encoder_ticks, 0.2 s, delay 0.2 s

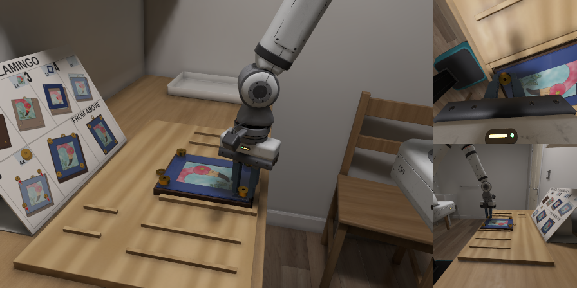R joints -3 37 120 -1 22 -65, 508 26 58, 0 -1 -100, 94 -35 0, 23. Torso joints 542. Camera 543 618 444, 5 -90 -44, -99 -9 8
2008,2471,3416,2038,2303,1304,23,542

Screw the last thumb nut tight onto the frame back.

2008,2473,3416,2041,2299,1951,0,542
